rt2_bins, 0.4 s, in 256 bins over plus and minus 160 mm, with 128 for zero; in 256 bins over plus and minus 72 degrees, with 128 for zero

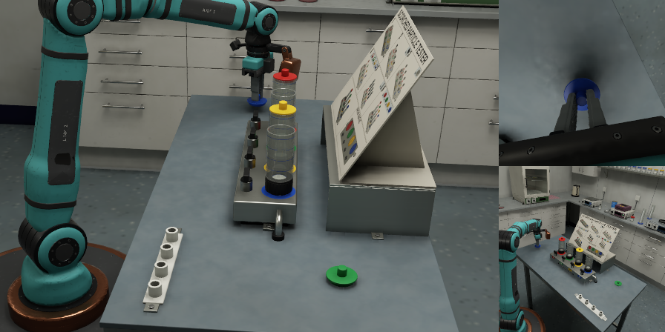R 259 616 48, 0 0 -100, -16 99 0, 16. Base. Camera 1332 -956 753, -51 74 -44, 81 58 2

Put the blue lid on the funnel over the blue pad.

0 150 90 182 128 128 128 254 128 128 128
